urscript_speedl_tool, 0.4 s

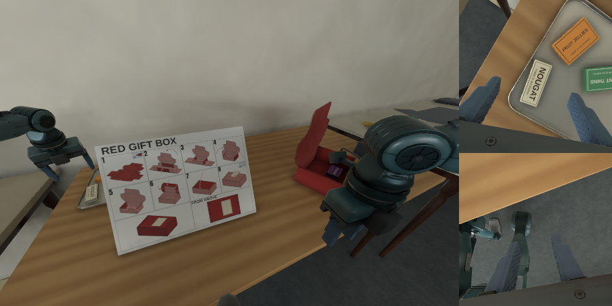R 220 304 176, 0 100 0, 96 0 27, 39. L -545 342 427, -16 97 18, 74 -1 67, 85. Base. Camera 1244, 0 53 85, 100 0 0

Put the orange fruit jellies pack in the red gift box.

speedl(in_tool([0.000, 0.000, 0.000, 0.00, 0.00, 0.00]), a=5) # right
rq_move(164) # right
speedl(in_tool([0.000, 0.000, 0.000, 0.00, 0.00, 0.00]), a=5) # left
rq_move(57) # left
set_base([-0.004, 0.109, -0.296])
